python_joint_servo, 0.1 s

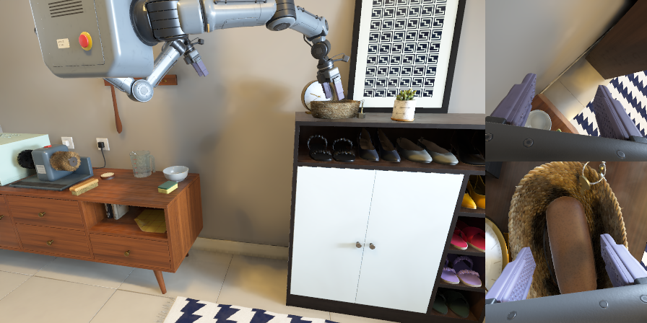R joints 103 55 -115 48 -68 -2 -43, 596 -675 494, 24 -32 -92, -80 -60 0, 82. L joints 44 -17 -16 94 23 -111 143, 611 -2 602, 40 -35 -85, -66 -76 0, 72. Torso joints 495. Base. Camera -636 -754 573, 87 37 -31, 39 -92 -1
right.servo_j([1.800, 0.964, -2.000, 0.830, -1.194, -0.036, -0.758])
right.gripper.move(0.082)
left.servo_j([0.762, -0.304, -0.276, 1.640, 0.403, -1.943, 2.490])
left.gripper.move(0.072)
torso.move(0.495)
base.move(0.000, 0.000, 0.000)

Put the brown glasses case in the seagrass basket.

right.servo_j([1.942, 1.017, -2.059, 0.976, -1.265, -0.051, -0.723])
left.servo_j([0.764, -0.303, -0.277, 1.641, 0.403, -1.945, 2.491])
torso.move(0.494)
